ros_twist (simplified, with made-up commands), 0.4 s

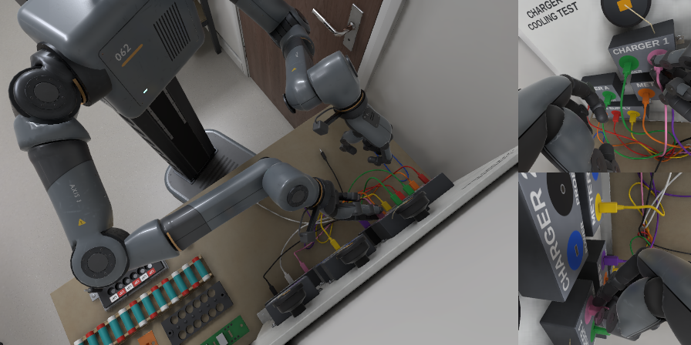R 671 -8 242, 87 49 -7, -10 3 -99, 2, tips 13 39 123, 24 56 126, 6 57 125, -14 42 57. L 587 92 244, 5 -16 -99, -97 -25 -1, 14, tips 17 -25 107, 26 -68 109, 6 -44 75, -13 -40 66. Base. Camera 587 -229 911, -25 23 -94, 82 56 -8

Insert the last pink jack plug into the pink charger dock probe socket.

right_twist: {linear: {x: -0.014, y: 0.006, z: -0.007}, angular: {x: 0.00, y: 0.00, z: 0.01}}
right_gripper: {position: 0.000}
right_thumb: {thumb_x: 0.000, thumb_y: 0.000, thumb_z: 0.000}
right_index: {index_x: 0.000, index_y: 0.000, index_z: 0.000}
right_middle: {middle_x: 0.000, middle_y: 0.000, middle_z: 0.000}
right_ring: {ring_x: 0.000, ring_y: 0.000, ring_z: 0.000}
left_twist: {linear: {x: -0.001, y: -0.001, z: 0.000}, angular: {x: 0.00, y: 0.00, z: 0.00}}
left_gripper: {position: 0.014}
left_thumb: {thumb_x: 0.000, thumb_y: 0.000, thumb_z: 0.000}
left_index: {index_x: 0.000, index_y: 0.000, index_z: 0.000}
left_middle: {middle_x: 0.000, middle_y: 0.000, middle_z: 0.000}
left_ring: {ring_x: 0.000, ring_y: 0.000, ring_z: 0.000}
cmd_vel: {linear: {x: -0.001, y: 0.000}, angular: {z: 0.002}}
